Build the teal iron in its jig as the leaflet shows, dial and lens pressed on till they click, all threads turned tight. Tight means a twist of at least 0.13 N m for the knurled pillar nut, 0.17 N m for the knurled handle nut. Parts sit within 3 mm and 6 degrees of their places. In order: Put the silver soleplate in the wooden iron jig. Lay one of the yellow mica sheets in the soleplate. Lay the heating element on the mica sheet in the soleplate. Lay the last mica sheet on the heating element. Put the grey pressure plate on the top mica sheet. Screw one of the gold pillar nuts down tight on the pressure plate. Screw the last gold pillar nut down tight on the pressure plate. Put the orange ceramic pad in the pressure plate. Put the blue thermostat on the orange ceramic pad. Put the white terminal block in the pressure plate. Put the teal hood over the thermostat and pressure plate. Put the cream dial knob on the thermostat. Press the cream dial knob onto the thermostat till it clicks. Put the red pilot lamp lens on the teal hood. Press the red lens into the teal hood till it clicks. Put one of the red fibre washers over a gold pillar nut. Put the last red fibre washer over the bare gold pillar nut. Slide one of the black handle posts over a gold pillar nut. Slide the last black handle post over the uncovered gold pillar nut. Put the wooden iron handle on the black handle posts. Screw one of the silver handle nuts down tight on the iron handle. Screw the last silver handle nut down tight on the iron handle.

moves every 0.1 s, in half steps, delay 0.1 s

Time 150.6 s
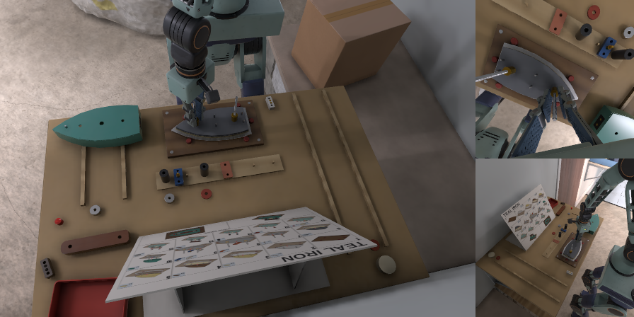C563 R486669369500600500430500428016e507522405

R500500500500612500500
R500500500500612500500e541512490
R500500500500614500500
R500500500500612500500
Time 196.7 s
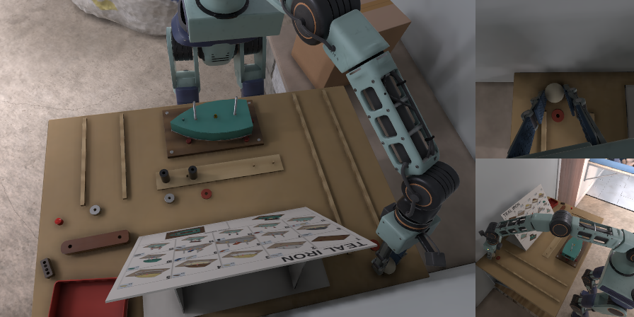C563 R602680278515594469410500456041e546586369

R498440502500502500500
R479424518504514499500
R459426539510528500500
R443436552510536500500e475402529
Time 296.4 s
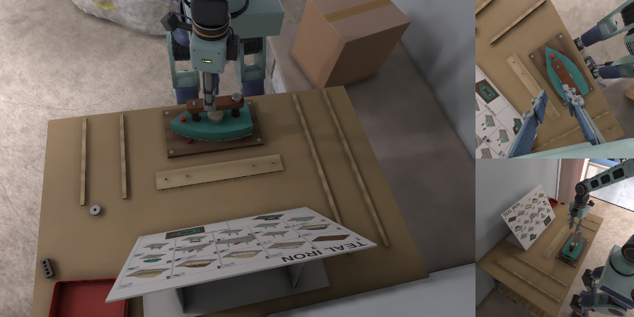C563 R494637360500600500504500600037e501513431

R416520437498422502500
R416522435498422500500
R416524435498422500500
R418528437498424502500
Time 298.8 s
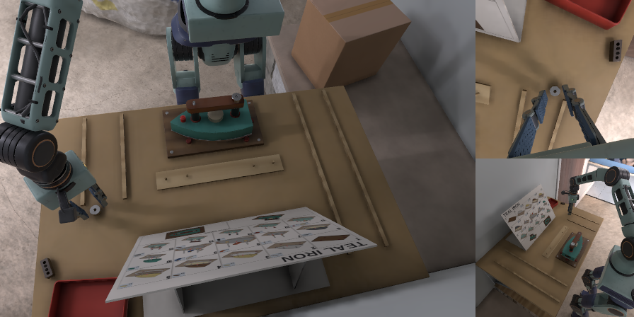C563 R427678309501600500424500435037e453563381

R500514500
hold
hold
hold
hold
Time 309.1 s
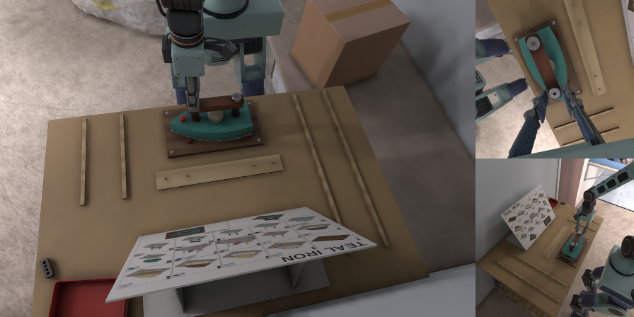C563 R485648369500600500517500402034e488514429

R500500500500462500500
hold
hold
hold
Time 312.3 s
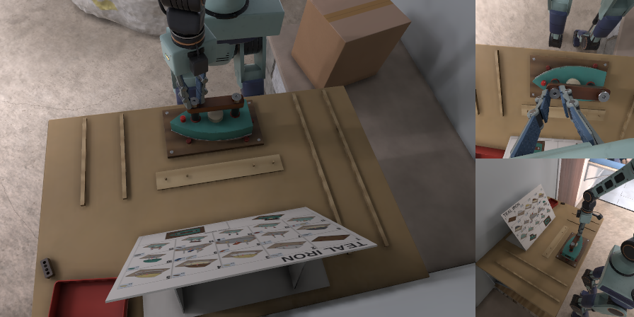C563 R485649369500600500587500549023e496514427

hold
R500502498500500500510
hold
hold
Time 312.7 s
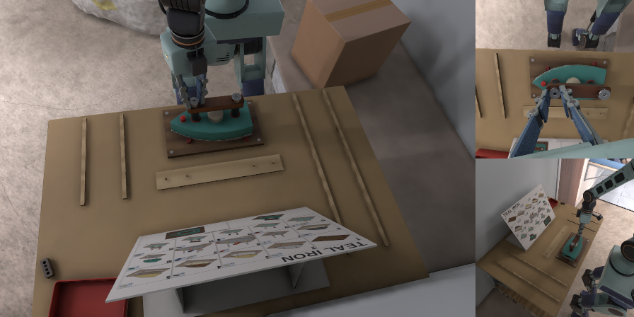C563 R485649369500600500588500547028e496514427

hold
R500498500500492500500
R500498500500452500500
R500498500500410500500
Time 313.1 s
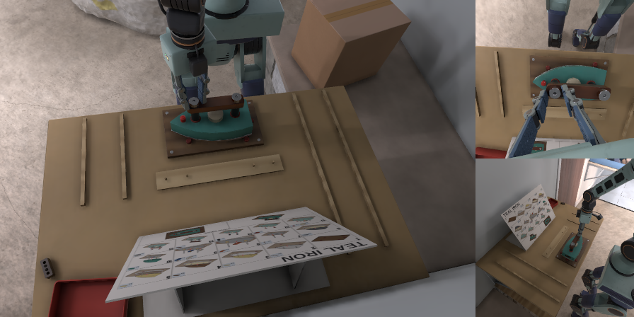C563 R485649368500600500585500553034e496514427

R500500500500392500500
R500500500500388500500
R500500500500388500500
R500500500500388500500e488502502
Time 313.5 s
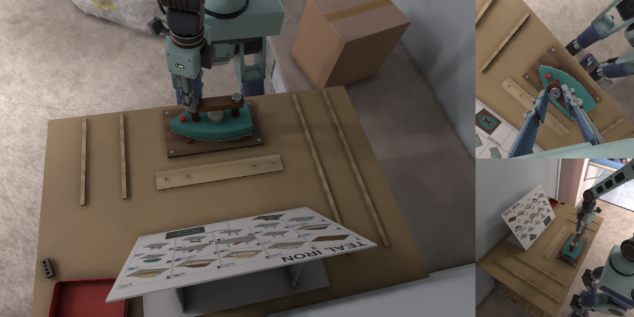C563 R485649369500600500520500598033e495514427

R500500500500388500500
R498500500500390500500
R500500500500388500500
R500500500500386500500
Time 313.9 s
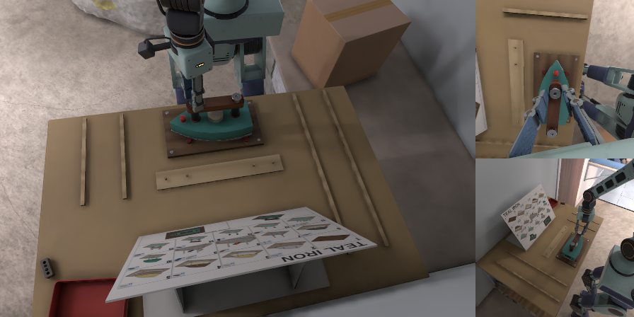C563 R485649369500600500440500580033e494514428

R500500500500386500500
R500502502500390500500
R500502502500390500500
R500500500500388500500
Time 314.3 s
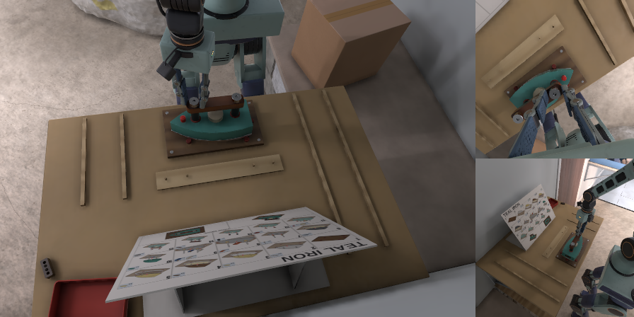C563 R485649369500600500400500508033e493514428

R500500500500388500500
R500500500498390500500
R500500500498390500500e489500504
R500500500500390500500
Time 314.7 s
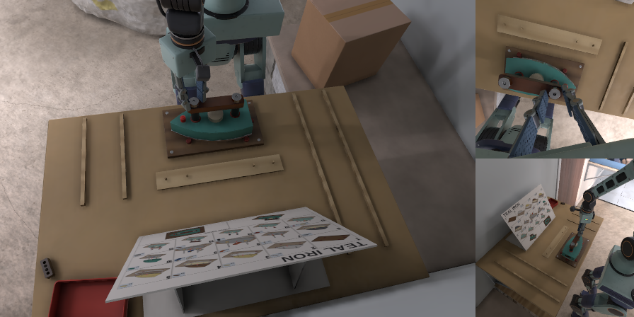C563 R485649369500600500428500430033e492514428

R498500500500388500500
R500500500500388500500
R500500500500390500500
R500500500498398500481
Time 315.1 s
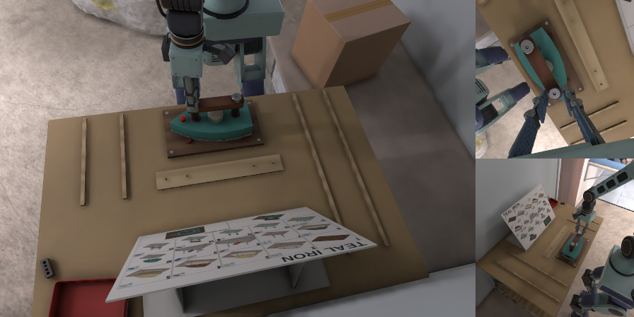C563 R485649369500600500505500400033e489514428

R500500500498436500500
R500500502500476500500
hold
R500500500
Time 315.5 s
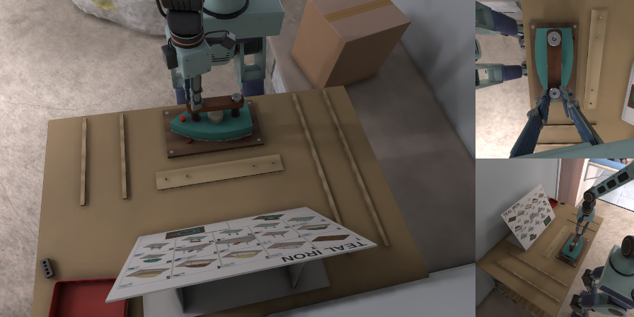C563 R485649369500600500544500410024e488515429

hold
R500500500500510500500
R500500500500548500500
R500500500500590500500
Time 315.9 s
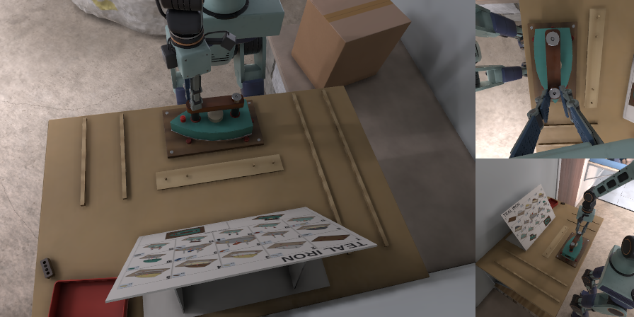C563 R485649369500600500536500407023e488515429

R500500500500608500500
R500500500500610500500
R500500498502610500500
R500500498502610500500
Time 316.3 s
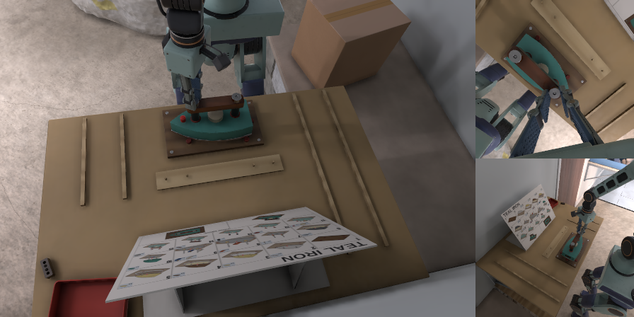C563 R485649369500600500458500409023e491514428

R500500498500612500500
R500500498500612500500
R500500498500610500500
R500500498500610500500e498500500
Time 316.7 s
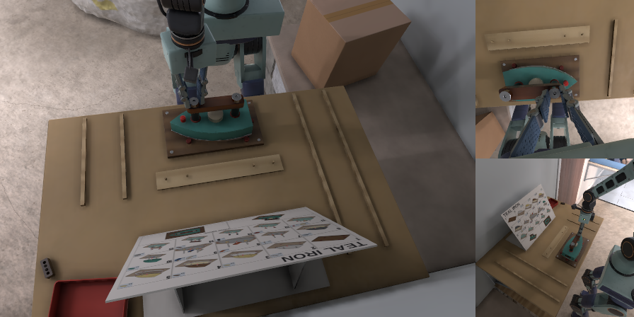C563 R485649369500600500404500472023e492514428

R500500498500612500500
R500500498500610498500
R500500498500610500500
R500500498500612500500
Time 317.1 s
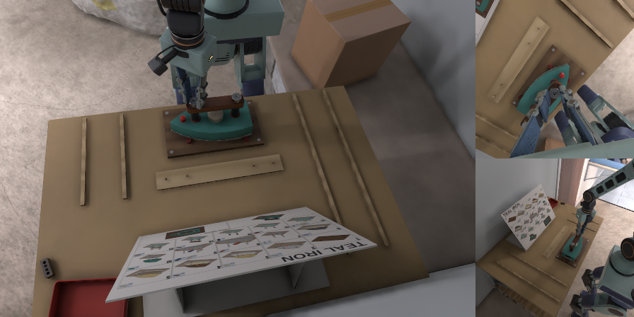C563 R485649369500600501415500553023e493514427

R498500498498612500500
R498500498500610500500
R498500498500612500500
R498500498500610500500
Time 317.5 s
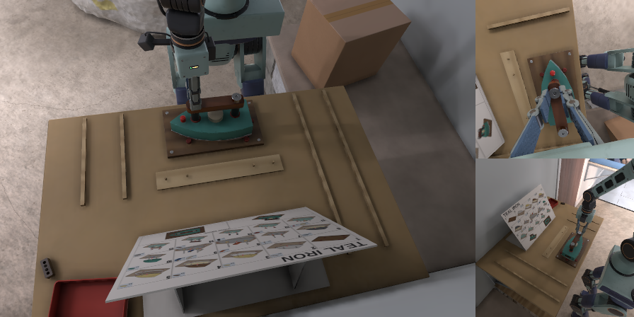C563 R485649369500600500484500599023e494514427

R498500498500610500500
R498500498500612500500
R498500498500612500500
R498500500500604500500
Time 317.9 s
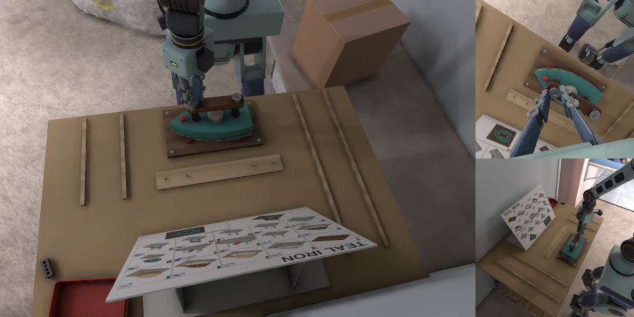C563 R485649369500600500564500577023e496514427

R498500500500564500500
hold
hold
hold
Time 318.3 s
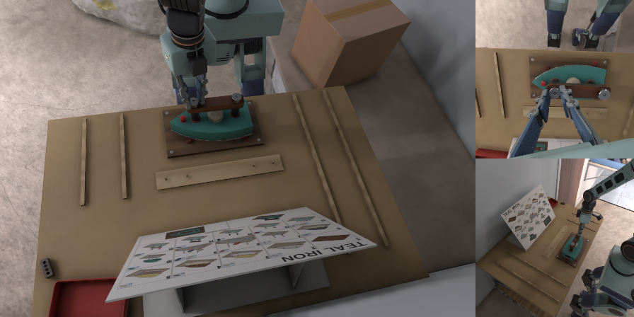C563 R485649369500600500588500547023e496514427

R498500500500500500510
hold
hold
hold
R502500500500474500500
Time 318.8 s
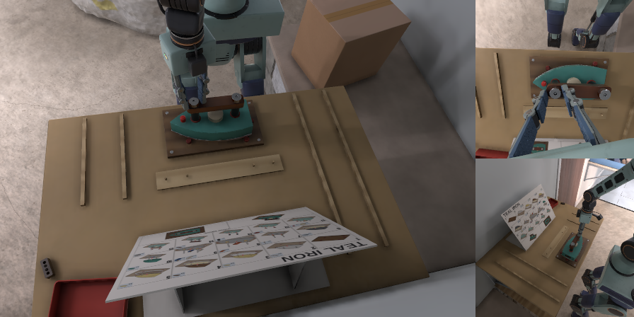C563 R485649369500600500588500547034e496514427

R502500500500430500500
R500500500500402500500
R500500500500392500500
R500500500500392500500e488500502
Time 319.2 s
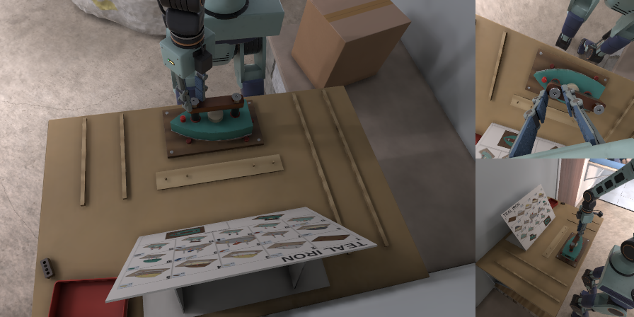C563 R485649369500600500559500581034e496514427

R500500500500392500500
R498500500500392500500
R502500500500392500500
R502500500500392500500
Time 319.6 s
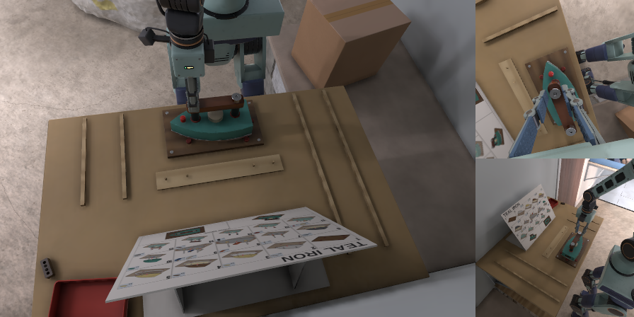C563 R485649369500600500481500598034e494514427

R500500500500392500500
R498500500500390500500
R500500502500392500500
R500500502498392500500
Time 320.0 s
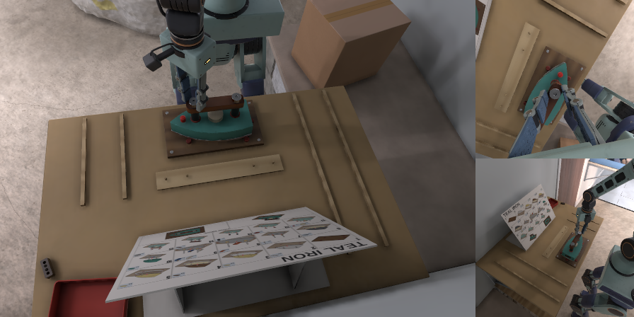C563 R485649368500600500414500552034e493514427

R500500500498392500500
R500500500500392500500
R500500498500392500500
R500500500500390500500e486502501
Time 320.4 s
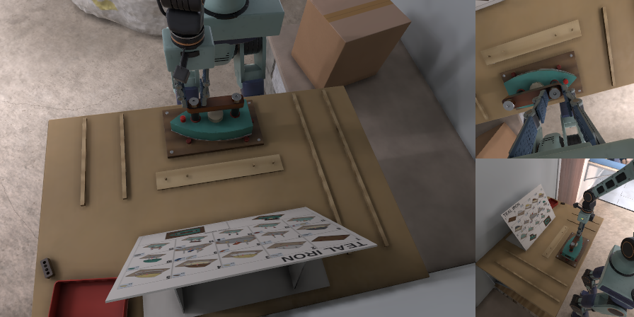C563 R485649369500600500404500473034e492514428

R500500500500390500500
R500500500500392500500
R500500500498392500500
R500500500498390500500
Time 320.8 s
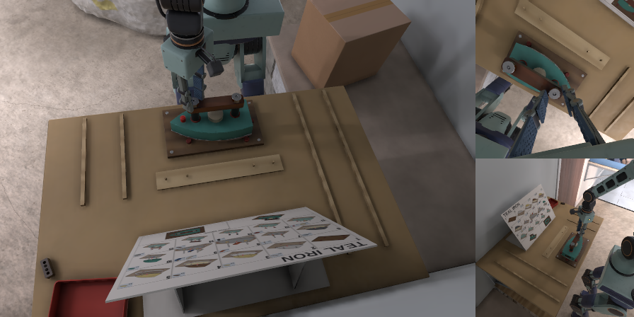C563 R485649369500600500455500411034e490514428

R500500500500390500500
R500500500500390502500
R500500500498392500500
R500500502500416500481e484502503
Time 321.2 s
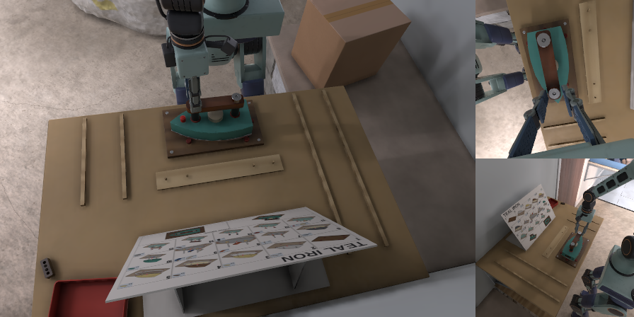C563 R485649368500600500537500407034e488515428

R498500500500460500500
hold
hold
hold
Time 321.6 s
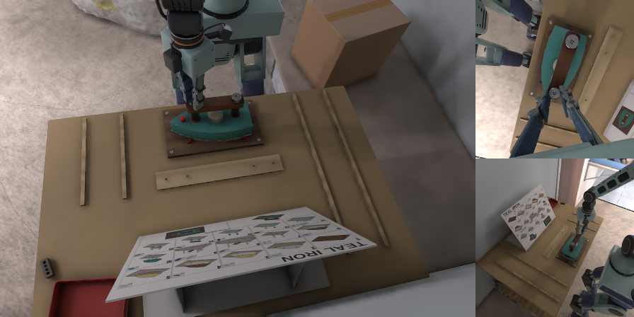C563 R485649369500600500569500428023e486515429

hold
R500500500500526500490
R500502500500570500500
R500502500500602500500
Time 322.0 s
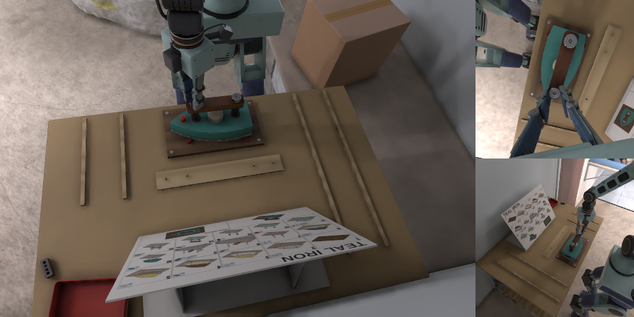C563 R485649369500600500563500422022e486515429

R502502500500610500500
R502502500500610500500
R502502500500612500500
R502502500500612500500
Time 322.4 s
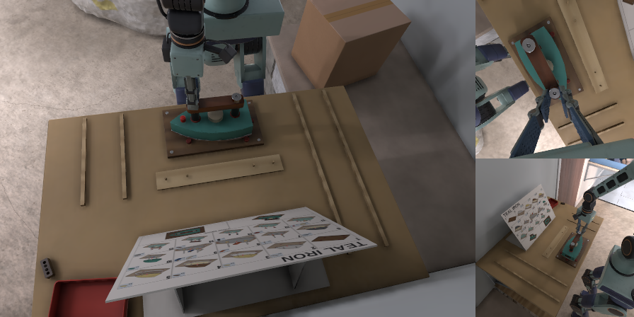C563 R485649369500600500488500401022e490514428

R502502498500610498500
R502502498500610498500
R502502498500612498500
R500502498500610498500
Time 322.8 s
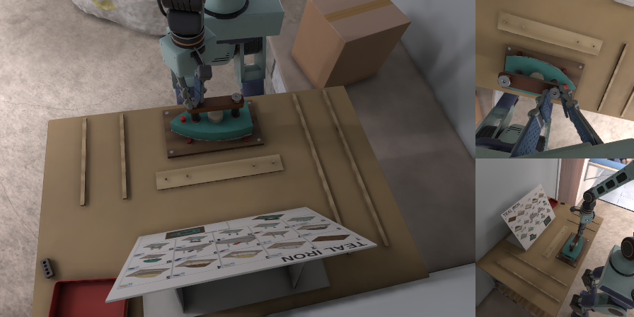C563 R485649369500600500417500444022e492514428

R500502498500612498500
R500502498500612498500
R500502498500610498500
R500502498500612498500
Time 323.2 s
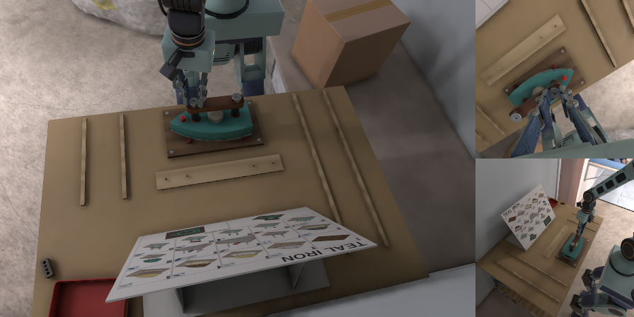C563 R485649369500600500403500524022e493514428

R500502498500612498500
R500502498500610498500e496500499
R500502498500612500500
R498502498500612498500
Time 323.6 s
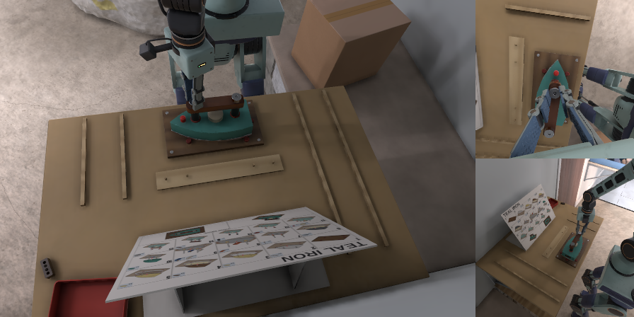C563 R485649369500600500454500589022e494514427

R498502498500614498500
R498502498500612500500
R498502498500612500500
R498500498500586500500
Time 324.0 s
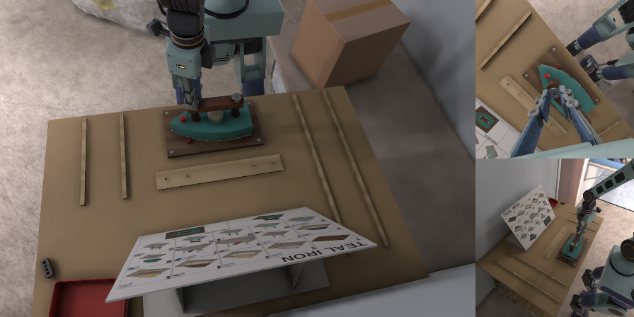C563 R485649369500600500536500593022e495514427

R498500500500542500500
hold
hold
hold
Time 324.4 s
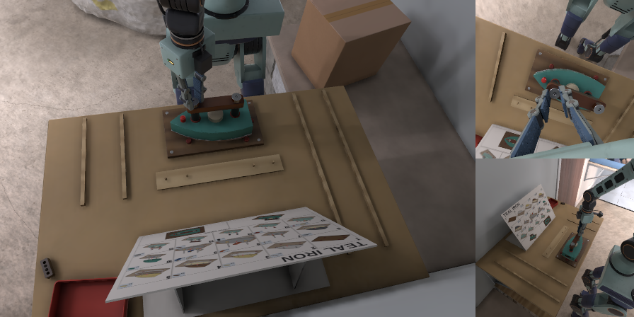C563 R485649369500600500568500573022e496514427

hold
R500500498500504500512
hold
hold
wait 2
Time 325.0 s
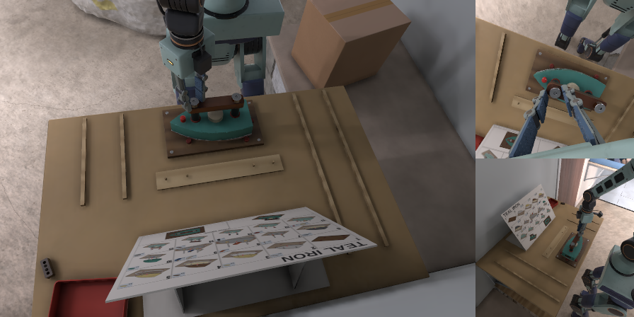C563 R485649368500600500569500572034e496514427

hold
R500484502
R500452500
R501426496
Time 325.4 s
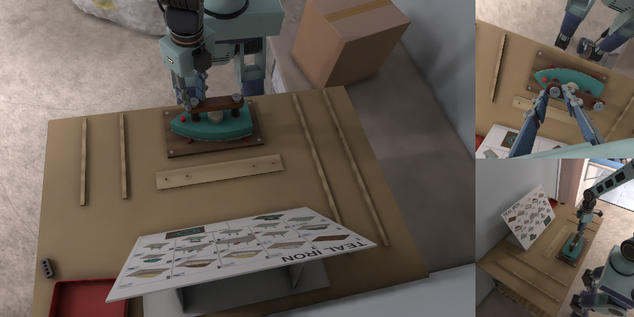C563 R485646369501600500569500572034e496514428

R502418487
R504416477500500500536
R506414468
R505434474
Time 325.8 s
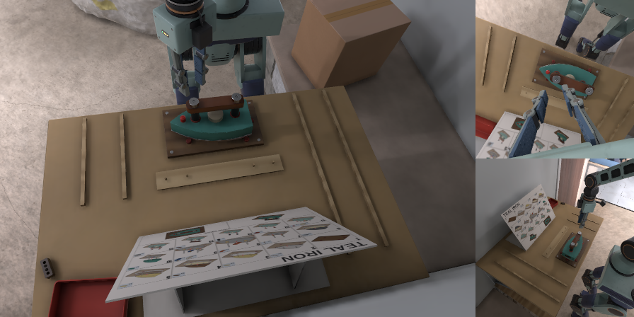C563 R486628365500600499570500572038e500512438

R504470487
hold
hold
hold
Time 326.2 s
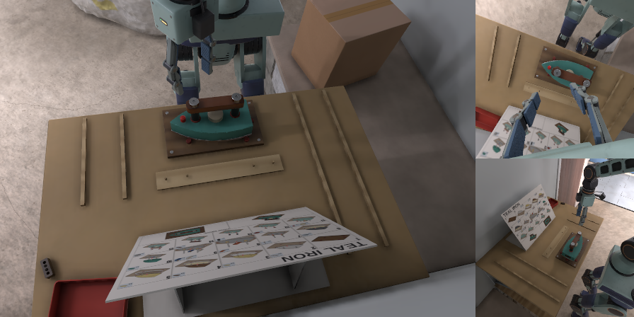C563 R487621362500600499569500572070e501512440

hold
hold
hold
hold
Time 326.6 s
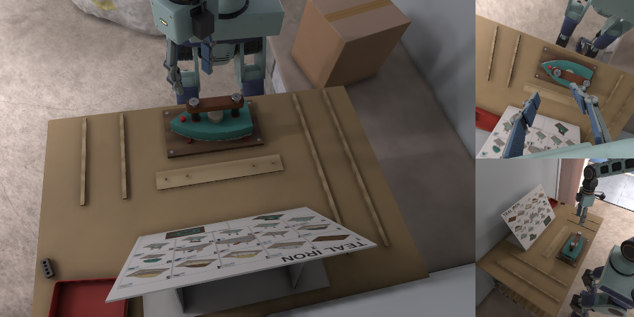C563 R487622362500600499569500572070e501512440

hold
hold
hold
hold
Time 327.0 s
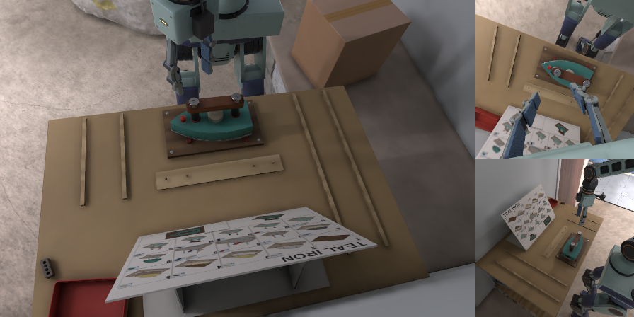C563 R487622362500600499569500572070e501512440

done
